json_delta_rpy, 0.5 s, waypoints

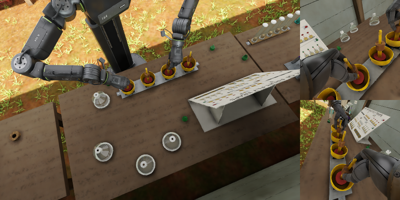R 430 -189 99, -18 25 -95, 80 60 0, 13, tips 13 19 105, 13 53 106, 6 37 55, -8 35 49, -18 35 44. L 510 49 100, -16 -27 -95, -83 55 -2, 13, tips 13 -21 105, 12 -55 106, 6 -38 54, -9 -35 48, -18 -35 44. Base. Camera 866 -303 841, -34 18 -92, 64 77 -8

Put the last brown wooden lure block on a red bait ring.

{"right": {"position": {"x": 0.2, "y": 0.0, "z": 4.6}, "rotation": {"roll": 0.2, "pitch": -0.2, "yaw": -0.4}, "grip": 0.19, "thumb": {"thumb_x": -0.1, "thumb_y": -1.9, "thumb_z": 0.0}, "index": {"index_x": 0.0, "index_y": 1.9, "index_z": 0.1}, "middle": {"middle_x": -0.1, "middle_y": -0.1, "middle_z": 0.1}, "ring": {"ring_x": -0.1, "ring_y": -0.4, "ring_z": 0.7}, "little": {"little_x": 0.2, "little_y": 0.0, "little_z": -0.1}}, "left": {"position": {"x": 0.2, "y": -0.4, "z": 4.8}, "rotation": {"roll": 0.5, "pitch": 0.7, "yaw": 0.0}, "grip": 0.18, "thumb": {"thumb_x": -0.1, "thumb_y": 1.5, "thumb_z": 0.0}, "index": {"index_x": 0.0, "index_y": -1.7, "index_z": 0.1}, "middle": {"middle_x": -0.1, "middle_y": 0.5, "middle_z": 0.6}, "ring": {"ring_x": 0.2, "ring_y": 0.2, "ring_z": -0.1}, "little": {"little_x": 1.0, "little_y": 0.8, "little_z": 0.6}}}
